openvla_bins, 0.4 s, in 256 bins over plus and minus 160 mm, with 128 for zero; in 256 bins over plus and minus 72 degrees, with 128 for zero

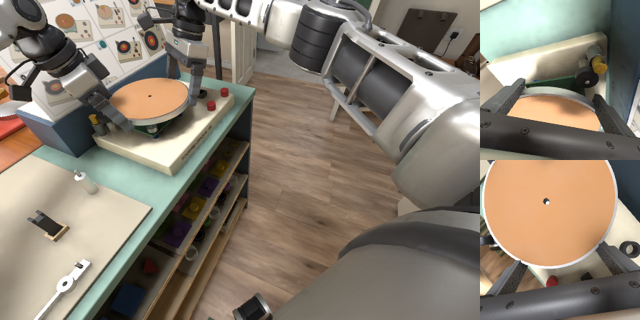R -147 -173 542, -27 78 57, -60 -60 54, 106. L -267 -105 481, 27 49 83, -60 -59 54, 107. Base. Head -32 48. Camera 390, 0 -67 -74

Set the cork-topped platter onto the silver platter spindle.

128 136 137 128 128 128 245 128 136 137 128 128 128 246 128 128 128 128 128
